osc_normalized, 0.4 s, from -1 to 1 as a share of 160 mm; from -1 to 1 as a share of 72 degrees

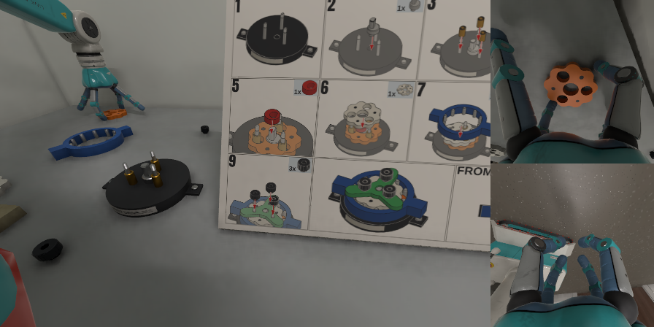R -155 -412 451, -1 0 -100, -89 45 1, 30, tips 0 -22 123, 21 0 123, 0 22 123, -21 0 123. L 377 719 832, -1 0 -100, 82 58 0, 82, tips 0 49 123, 96 0 109, 0 -47 123, -96 0 109. Base. Head 34 34. Camera 149 50 1018, 68 47 -57, 56 -83 0

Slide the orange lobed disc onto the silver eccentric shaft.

[0.000, 0.000, 0.000, 0.000, 0.000, 0.000, 0.52, 0.000, 0.000, 0.000, 0.000, 0.000, 0.000, 0.000, 0.000, 0.000, 0.000, 0.000, 0.000, 0.000, 0.000, 0.000, 0.000, 0.000, 0.000, 0.09, 0.000, -0.048, 0.001, 0.000, 0.000, 0.000, 0.000, 0.043, 0.000, 0.000, 0.000, 0.000, 0.000, 0.000, 0.000, 0.000, 0.000]
